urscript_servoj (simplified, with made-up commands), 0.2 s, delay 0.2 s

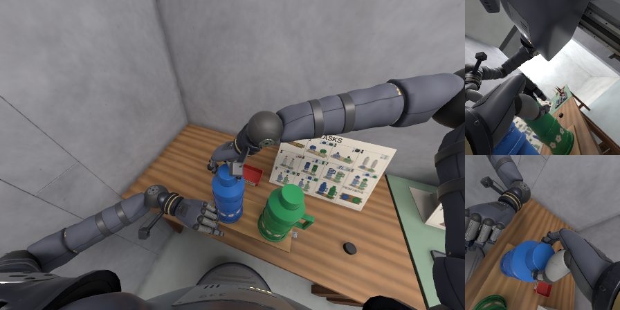R joints 109 23 -109 119 -97 45 -147, 400 42 1072, -4 -9 -99, 38 92 -10, 56, tips 15 11 124, 24 82 126, 6 83 125, -10 43 56, -22 41 51. L joints 8 53 -42 119 136 -62 -108, 250 57 996, -15 -80 -57, 36 50 -79, 2, tips 15 -35 125, 16 -59 126, 6 -44 74, -10 -40 66, -21 -39 59. Torso joints 774. Base. Camera 127 6 1482, 65 5 -75, 7 -100 0
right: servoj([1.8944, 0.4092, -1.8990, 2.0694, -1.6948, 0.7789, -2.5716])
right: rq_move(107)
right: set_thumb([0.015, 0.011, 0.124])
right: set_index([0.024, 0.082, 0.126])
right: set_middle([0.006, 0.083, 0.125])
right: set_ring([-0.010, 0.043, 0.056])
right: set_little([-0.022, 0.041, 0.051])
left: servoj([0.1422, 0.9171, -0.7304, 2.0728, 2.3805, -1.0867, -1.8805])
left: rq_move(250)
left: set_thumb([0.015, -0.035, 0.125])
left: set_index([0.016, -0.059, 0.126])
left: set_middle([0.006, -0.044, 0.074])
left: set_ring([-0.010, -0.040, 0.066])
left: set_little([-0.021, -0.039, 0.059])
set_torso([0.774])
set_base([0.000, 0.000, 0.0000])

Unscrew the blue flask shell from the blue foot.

right: servoj([1.8896, 0.4125, -1.9020, 2.0656, -1.6887, 0.7788, -2.5831])
right: rq_move(139)
right: set_little([-0.021, 0.041, 0.051])
left: servoj([0.1447, 0.9154, -0.7311, 2.0714, 2.3801, -1.0871, -1.8779])
left: rq_move(249)
left: set_index([0.015, -0.059, 0.126])
left: set_ring([-0.010, -0.040, 0.067])
set_base([0.000, 0.000, -0.0002])
